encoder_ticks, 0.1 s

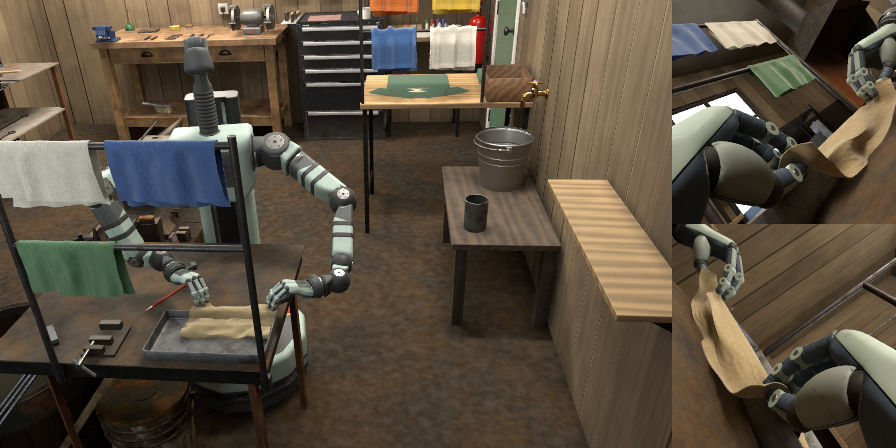R joints 100 18 20 107 -59 39 -95, 533 -10 762, 55 40 -73, 51 53 67, 0, tips 12 38 102, 19 46 104, 4 46 104, -11 43 102. L joints 58 49 91 63 -22 -57 -99, 576 186 763, 27 -77 -57, -24 52 -82, 0, tips 15 -38 102, 21 -49 105, 3 -49 105, -10 -43 103. Torso joints 592. Base. Camera 1912 309 1724, -88 4 -47, 7 100 -4
3183,2250,2271,3263,1372,2487,965,0,12,38,102,19,46,104,4,46,104,-11,43,102,2708,2605,3088,2762,1803,1399,922,0,15,-38,102,21,-49,105,3,-49,105,-10,-43,103,592,0,0,2048

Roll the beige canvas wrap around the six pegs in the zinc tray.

3223,2258,2281,3287,1452,2495,1065,0,16,57,91,17,34,99,4,40,102,-11,42,102,2766,2652,3036,2845,1855,1487,935,0,16,-57,92,17,-33,98,4,-40,101,-11,-43,102,592,0,0,2048
